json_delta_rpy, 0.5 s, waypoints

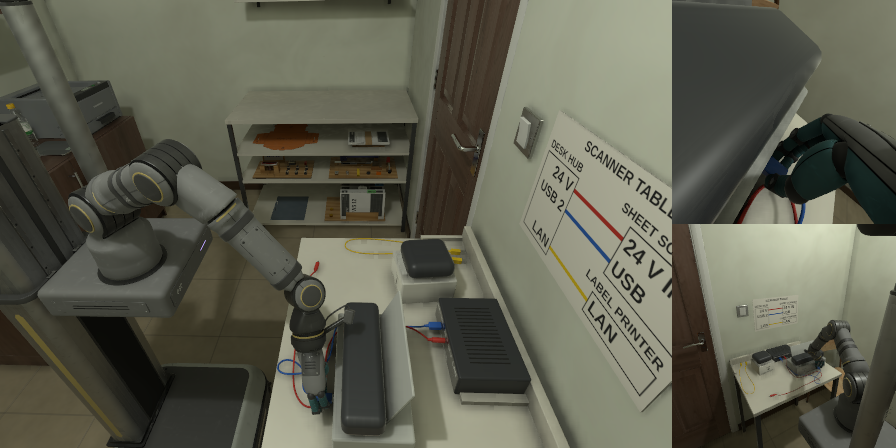R 519 -241 815, 12 7 -99, -3 -100 -7, 12, tips 12 28 104, 20 52 105, 6 53 105. Base. Camera 573 -597 1494, -5 81 -59, 100 4 -2

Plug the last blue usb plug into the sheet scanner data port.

{"arm": {"position": {"x": 10.0, "y": 0.4, "z": 0.0}, "rotation": {"roll": 0.2, "pitch": -0.9, "yaw": 0.1}, "grip": 0.00, "thumb": {"thumb_x": 5.5, "thumb_y": 22.9, "thumb_z": -9.9}, "index": {"index_x": -1.9, "index_y": -12.9, "index_z": -5.0}, "middle": {"middle_x": -0.9, "middle_y": -11.1, "middle_z": -5.0}}, "base": {"forward": -0.2, "left": 0.1, "turn_left": 0.0}}
